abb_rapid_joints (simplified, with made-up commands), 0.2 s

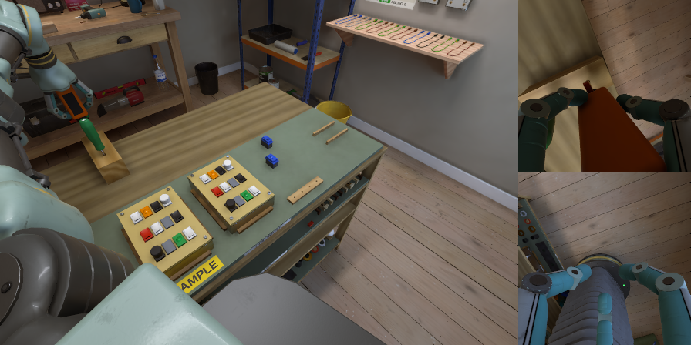R joints 99 62 -99 112 -120 105 -12, 444 -333 148, 0 0 -100, -89 -46 0, 38, tips 0 -27 146, 23 14 146, -23 13 147. L joints 107 85 -94 39 -136 101 6, 296 860 199, 11 26 -96, 9 96 27, 39, tips 0 23 143, 27 -15 146, -25 -13 146. Torso joints 323. Base. Head 36 46. Camera 90 49 584, 56 41 -72, 58 -81 0
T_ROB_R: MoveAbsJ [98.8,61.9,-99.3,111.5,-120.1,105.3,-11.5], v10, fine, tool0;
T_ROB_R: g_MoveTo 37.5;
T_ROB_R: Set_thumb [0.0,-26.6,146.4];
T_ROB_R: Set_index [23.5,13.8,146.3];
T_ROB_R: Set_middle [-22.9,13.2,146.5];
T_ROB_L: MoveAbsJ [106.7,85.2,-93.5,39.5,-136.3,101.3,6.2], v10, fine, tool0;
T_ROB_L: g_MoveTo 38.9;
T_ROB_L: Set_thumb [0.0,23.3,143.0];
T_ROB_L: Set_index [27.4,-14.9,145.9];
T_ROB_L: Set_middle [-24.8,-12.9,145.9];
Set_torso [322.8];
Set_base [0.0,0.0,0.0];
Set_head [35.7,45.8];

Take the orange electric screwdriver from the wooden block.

T_ROB_R: g_MoveTo 37.6;
T_ROB_R: Set_thumb [0.0,-26.7,146.3];
T_ROB_R: Set_index [23.5,13.9,146.2];
T_ROB_R: Set_middle [-23.1,13.2,146.5];
T_ROB_L: MoveAbsJ [112.8,86.5,-92.2,49.7,-146.6,112.1,6.0], v300, fine, tool0;
T_ROB_L: g_MoveTo 23.9;
T_ROB_L: Set_thumb [0.0,20.8,141.9];
T_ROB_L: Set_index [-3.6,-5.4,130.9];
T_ROB_L: Set_middle [6.2,-5.1,130.0];
Set_base [-0.1,0.0,0.0];
Set_head [35.6,45.8];
